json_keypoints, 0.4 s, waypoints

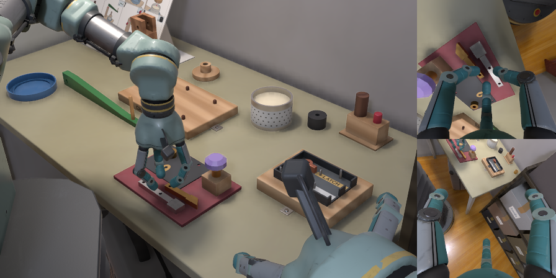R 429 -105 1062, 19 74 -65, 95 -30 -6, 142, tips 0 -82 147, 71 41 147, -71 41 147. L 287 432 789, -3 -2 -100, -81 -59 4, 29, tips 0 22 146, 19 -11 147, -20 -11 147. Base. Camera 285 -449 1448, 9 83 -55, 99 -13 -4
{"right": {"points": [405.9, -193.7, 1139.4, 352.1, -80.7, 1066.6, 506.3, -129.8, 1057.0], "thumb": [0.0, -81.8, 146.7], "index": [70.7, 40.8, 146.7], "middle": [-70.7, 40.8, 146.7]}, "left": {"points": [290.1, 434.9, 909.2, 266.8, 417.8, 790.2, 306.4, 446.5, 788.4], "thumb": [0.0, 22.2, 146.3], "index": [19.2, -11.1, 146.5], "middle": [-20.0, -11.3, 147.0]}, "base": [0.0, 0.0, 0.000]}

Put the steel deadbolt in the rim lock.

{"right": {"points": [405.3, -193.8, 1139.5, 351.7, -80.8, 1066.6, 505.9, -129.8, 1057.3]}, "left": {"points": [289.7, 433.1, 879.5, 265.9, 415.5, 760.7, 305.0, 444.0, 758.5], "thumb": [0.0, 21.6, 146.2], "index": [19.0, -11.1, 146.4], "middle": [-19.9, -11.3, 147.0]}, "base": [0.1, -0.1, 0.000]}
